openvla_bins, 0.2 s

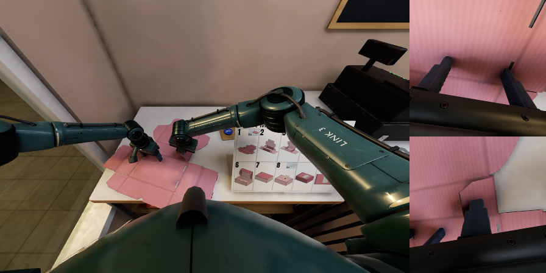R -95 65 656, -8 40 91, 95 30 -5, 0. L -260 99 679, 5 59 81, -94 -24 23, 80. Base. Head -4 47. Camera 577, 0 -69 -73

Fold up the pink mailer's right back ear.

119 137 143 134 109 137 1 128 128 128 128 128 128 185 128 128 128 128 128
